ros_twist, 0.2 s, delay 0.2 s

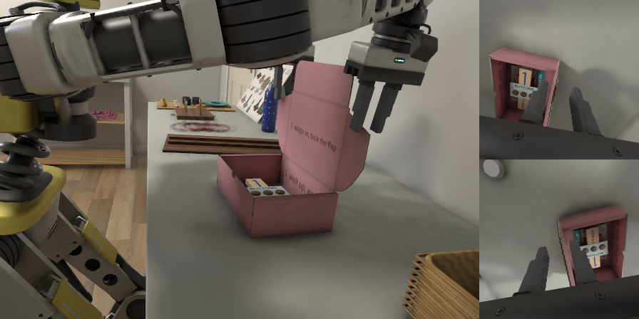R 531 -202 995, -5 13 -99, -99 -12 4, 30. L 494 118 995, -2 -14 -99, 99 11 -3, 31. Base. Camera 215 -724 1098, 20 93 -30, 98 -18 8

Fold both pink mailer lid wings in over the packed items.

right_twist: {linear: {x: 0.000, y: 0.000, z: -0.004}, angular: {x: 0.00, y: 0.00, z: 0.00}}
right_gripper: {position: 0.000}
left_twist: {linear: {x: -0.001, y: 0.002, z: -0.004}, angular: {x: 0.00, y: 0.00, z: 0.00}}
left_gripper: {position: 0.000}
cmd_vel: {linear: {x: 0.000, y: 0.000}, angular: {z: 0.00}}
